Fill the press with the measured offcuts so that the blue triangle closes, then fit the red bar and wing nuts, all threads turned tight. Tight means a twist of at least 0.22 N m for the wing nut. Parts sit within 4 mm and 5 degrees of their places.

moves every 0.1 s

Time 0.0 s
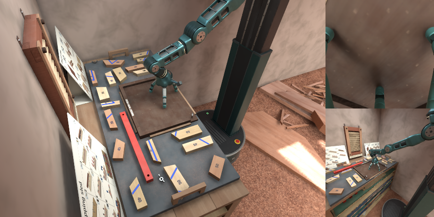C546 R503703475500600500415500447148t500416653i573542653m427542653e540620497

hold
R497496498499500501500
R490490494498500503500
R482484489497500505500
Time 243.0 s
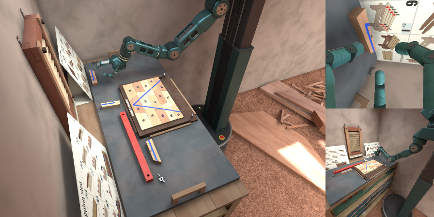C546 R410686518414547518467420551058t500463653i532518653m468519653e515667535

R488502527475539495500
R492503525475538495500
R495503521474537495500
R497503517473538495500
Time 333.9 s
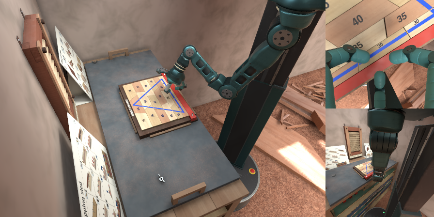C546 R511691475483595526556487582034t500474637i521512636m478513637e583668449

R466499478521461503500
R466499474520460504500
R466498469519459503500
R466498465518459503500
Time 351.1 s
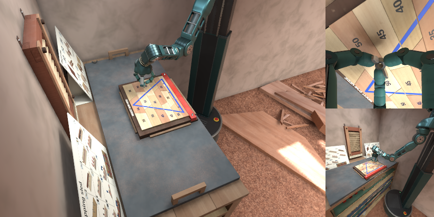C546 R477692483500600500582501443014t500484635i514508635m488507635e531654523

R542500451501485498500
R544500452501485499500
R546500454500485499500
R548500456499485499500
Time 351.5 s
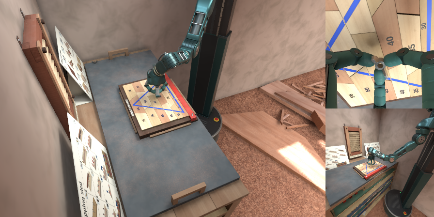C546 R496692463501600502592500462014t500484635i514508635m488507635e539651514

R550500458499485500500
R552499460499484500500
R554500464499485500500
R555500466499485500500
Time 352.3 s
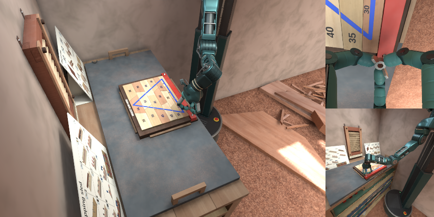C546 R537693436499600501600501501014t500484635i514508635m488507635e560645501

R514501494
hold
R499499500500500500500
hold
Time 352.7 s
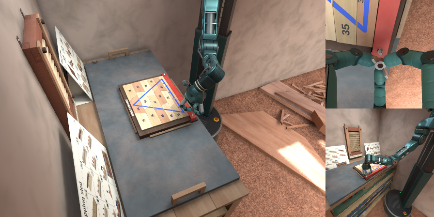C546 R539693435500600500600500503014t500484635i514508635m488507635e561645501

R500501500
R500505500
R500509500
R500511501
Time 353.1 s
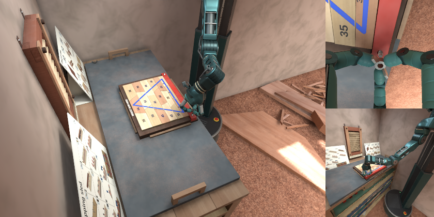C546 R539696435500600500600500503014t500484635i514508635m488507635e561645501

R500510500500499500500
R500508500
R500506500
R500505500
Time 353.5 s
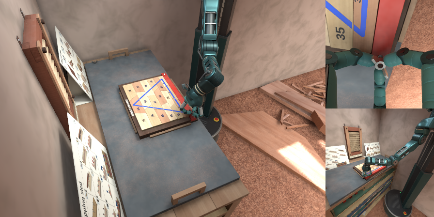C546 R539699435500600500600500504014t500484635i514508635m488507635e562646501

R500504500
R500504500
R500504500
R500504500
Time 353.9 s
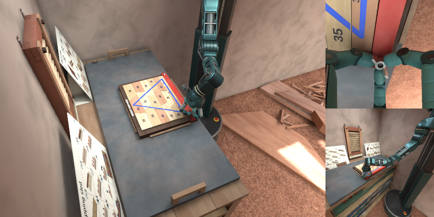C546 R539701435500600500600500504014t500484635i514508635m488507635e562646501

hold
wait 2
Rt500498500i499500499m499500500
Rt500494501i504502500m495503501
Rt500492502i507504501m492505502
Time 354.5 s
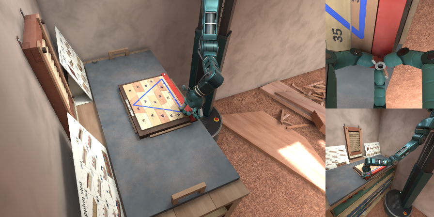C546 R539701435500600500600500504017t500482635i514508635m487508635e562646501

Ri507504502m492505502
Ri505503501
hold
hold
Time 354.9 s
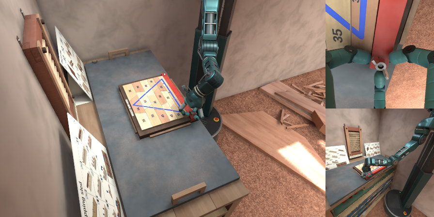C546 R539701435500600500600500504032t500476637i521512636m479512637e562646502

hold
R500496500
R500492500t500498500i502501500m498501500
R500488500t500492500i506504500m494504500
R501484500t500489505i511506507m489506507
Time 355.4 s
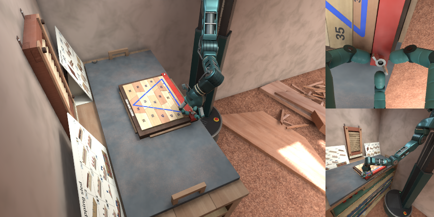C546 R539698435500600500600500504037t500473637i523513636m477513637e562646501

R507480500500498500500t500485513i511506512m486508514
R514479499500495500500t500485514i513508514m486508514
R517486499500492500500i510506510
R515494499500492500500
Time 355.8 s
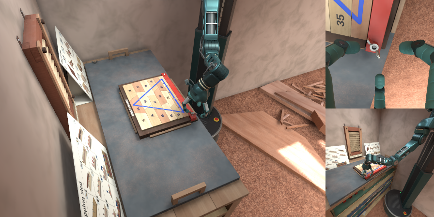C546 R544690435500600500599500510073t500456651i539522651m460523652e564646501

R509500500501494500500
hold
Rt500498500
hold
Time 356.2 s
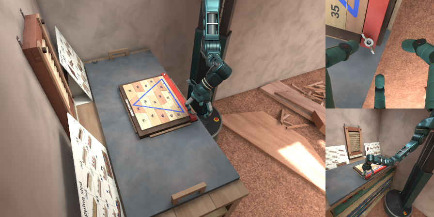C546 R546690434500600501599500516077t500454652i541524653m459523652e565646502

R500501500
R500504500
R500509501
R499511503
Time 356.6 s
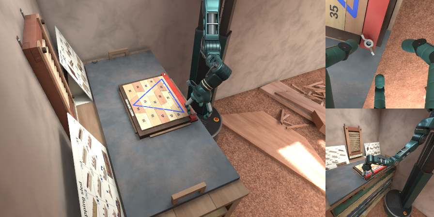C546 R546691434500600501599500516078t500453652i541524653m459523652e565646502

R499509507
R500505514
R504502521
R513500519
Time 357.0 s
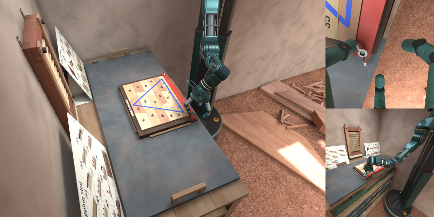C546 R546695440500600500599500516079t500452652i541524653m459523652e565651507

R522500511
R524500497t500502500
R520500486t500504500
R510500477
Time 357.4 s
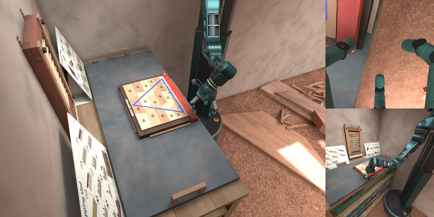C546 R555695440499600501599500515080t500450653i541524653m459523652e569651507

R499500474t500505500
R486500478t500504500
R477500488
R475500503t500498500
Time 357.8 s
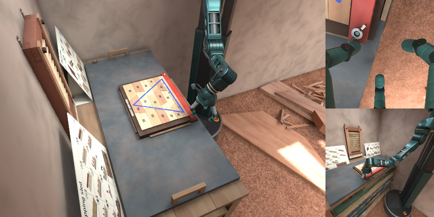C546 R551695432500600501599500515075t500458652i541524653m459523652e567644500

R479500515t500495500
R490501523t500494500
R502501526t500494500
R515501521
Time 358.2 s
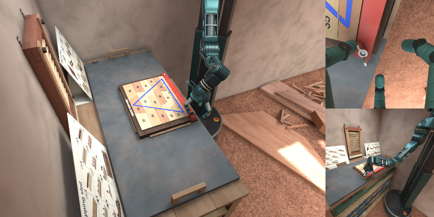C546 R546695440500600500599500516079t500452652i541524653m459523652e565651507

R522500511
R524500496t500501500
R520500485t500503501
R510500477t500504501
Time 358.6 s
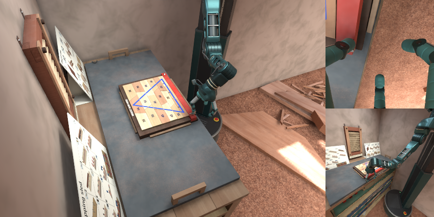C546 R554695441499600501599500515081t500448652i541524653m459523652e569651507

R498500474t500505500
R486500478t500504500
R477500488
R475501503t500498500
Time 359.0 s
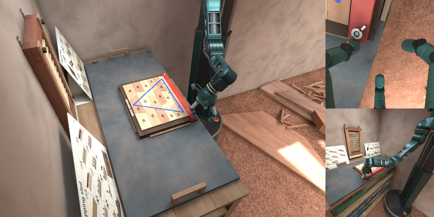C546 R551695432500600501599500515075t500457652i541524653m459523652e567644500

R479500515t500496500
R490500524t500495500
R502500526t500495500
R515501520t500496500
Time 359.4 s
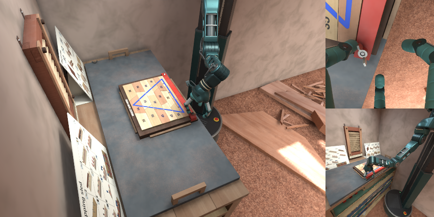C546 R546695439500600500599500516078t500453652i541524653m459523652e565651507

R523501510t500499500
R524500496t500502500
R520500485t500504500
R510500477t500505500
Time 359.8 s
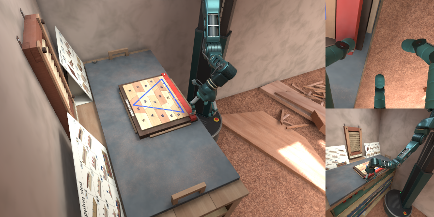C546 R555695440499600501599500515081t500449653i541524653m459523652e569651507

R498500474t500505500
R485500478t500504500
R476500488
R475501503
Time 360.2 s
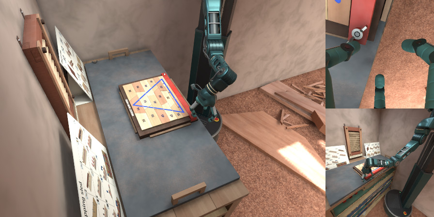C546 R552696433500600501599500515075t500457652i541524653m459523652e567644500

R479500515t500496500
R491500524
R503500526t500495500
R516501520
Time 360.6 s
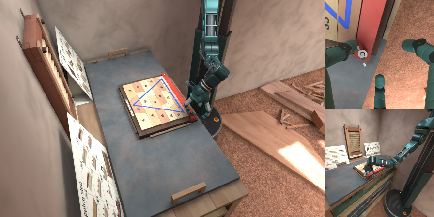C546 R546696439500600500599500516078t500453652i541524653m459523652e565652507

R523501509
R524500495
R520500484t500503500
R509500477t500504500
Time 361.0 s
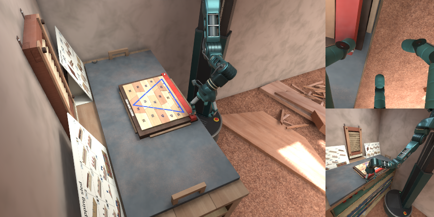C546 R555696440499600501599500515081t500449652i541524653m459523652e569651507

R497500475t500505500
R485500479t500504500
R476500489
R476500503
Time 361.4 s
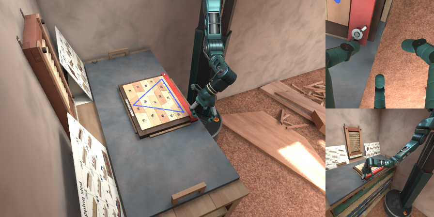C546 R552696433500600501599500515075t500457652i541524653m459523652e567645500

R480500515t500496501
R490501520t500495501
R498501518t500494501
R503501511
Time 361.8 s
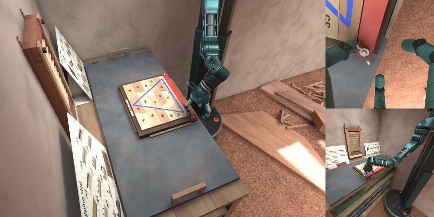C546 R546696438500600500599500516079t500452653i541524653m459523652e565650506

hold
hold
Rt500502499
R501500501t500503499
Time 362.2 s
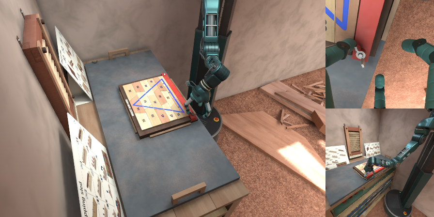C546 R546696439500600501599500516080t500449653i541524653m459523652e565651507

R505499503t500504499
R509499506
R512500506t500505499
R513500505t500507499
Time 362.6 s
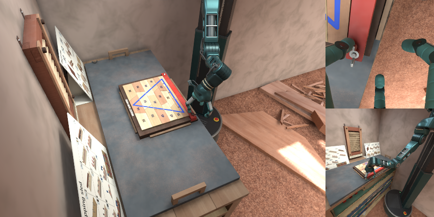C546 R549696441500600500599500515082t500447652i541524653m459523652e566652508

R514499503t500509499
R514499502t500512500
R515499500t500515499
R515500499t500518499
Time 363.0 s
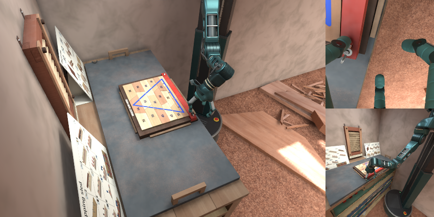C546 R552696441499600501599501515085t500441653i541524653m459523652e568652508

R514500499t500521499
Rt500524498
Rt500527498
R510500498t500528497
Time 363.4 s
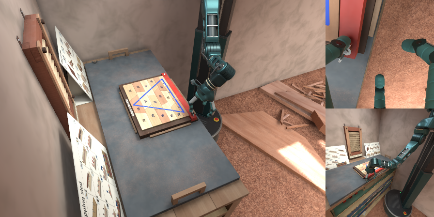C546 R552696442499600501599501514085t500442653i541524653m459523652e569652508

Rt500530496
Rt500531495
Rt500533495
Rt500534494
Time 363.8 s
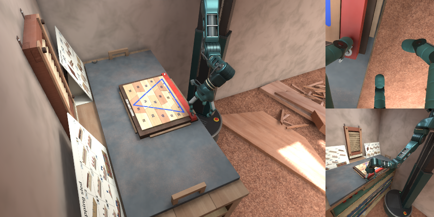C546 R552696441499600501599501514083t500445653i541524653m459523652e568652508

Rt500534493
Rt500534493
Rt500535492
R513499499t500535492
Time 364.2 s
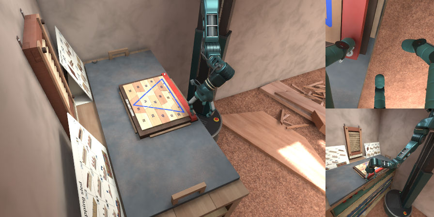C546 R551696441499600501599501514081t500448653i541524653m459523652e568652508

Rt500535491
Rt500535491
R512500499t500535491
R507499500
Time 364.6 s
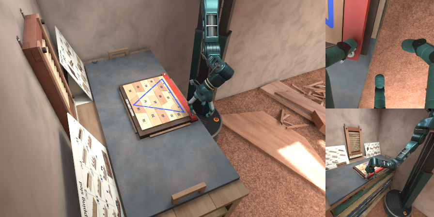C546 R551696441499600501599501514079t500452653i541524653m459523652e568652508

R501499501
R496497502t500531491
R494492503t500527491
R497483503t500521492
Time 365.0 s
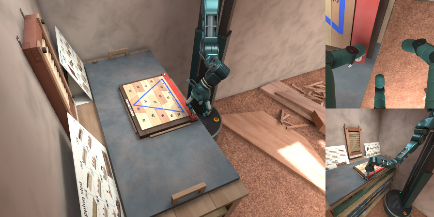C546 R547695442500600501599500515068t500468650i541524653m459523652e566653509

R496475500t500501499i496498498m504498498
R485471495499499500500t500487503i491495490m509495490
R468473491500498500500t500480506i490494488m511494487
R452478488501497499500t500487503i489494487m510494487
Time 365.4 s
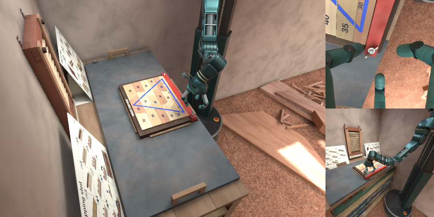C546 R541685441500600500599500517058t500462651i533519645m468518644e562650505

R442482488502496499500i490494492m509495493
R439483490501496500500t500500499i500500501m500500501
R440482493500496501500t500507496i499499500m502499500
R441481495499496501500t500503495i496498498m504498498
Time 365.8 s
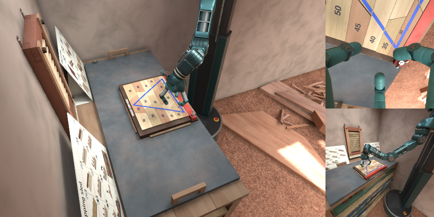C546 R513676437500600502597499523050t500461650i527515640m474515639e549641500

R442481496499495501500t500505491i499500496m501500497
R440481498499494501500t500509488i499500498m502499498
R440480500498494502500t500511491i499499499m501499499
R440479502497495503500t500501500i495497498m505497498
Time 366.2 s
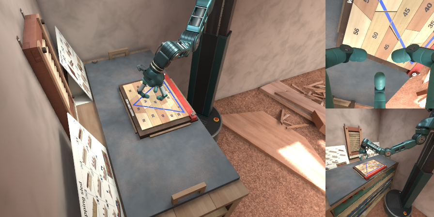C546 R490669437499600501595500530041t500470638i525514636m476514636e535632498

R442479504497495503500t500496502i497498500m502499500
R444479506497495504500t500500498
R451481507497495504500t500504496
R463486505497496503500
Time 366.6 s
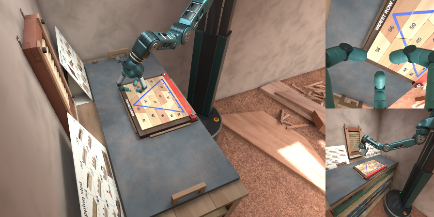C546 R467661439495600497593506537037t500470638i522513636m478512636e522623500

R476491503498498502500t500505499
R489496501t500503499i497499499m502499499
R498499500t500502500i501500500m499500500
Rt500501500
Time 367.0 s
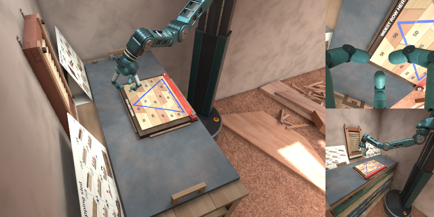C546 R461658440493600495592508538033t500474636i521512636m479512636e519620501

hold
B500500497
B500500484
B500500466
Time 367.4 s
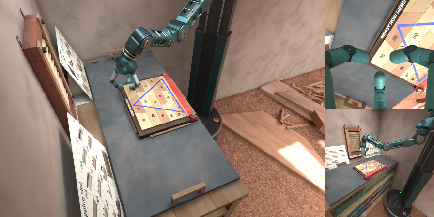C546 R459658442493600496593508537035t500474637i522513636m478513636e518620502

R498500501 B500500453
R498500502 B500500453
B500500465
B500500483
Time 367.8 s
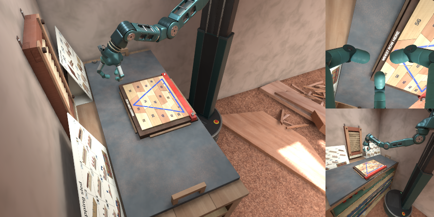C546 R441658459493600496597508524035t500474637i522513636m478513636e508620510

B501500489
R503499497 B502500480
R501500499 B504500463
B505500449
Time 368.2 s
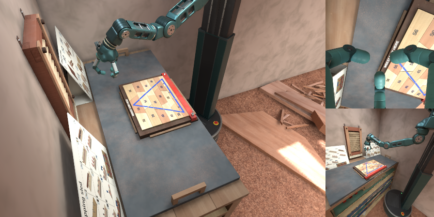C546 R435658465492600497598509519035t500474637i522513636m478513636e503620513

R496501503 B506500437
R497500503 B507500430
B508500425
B508500424
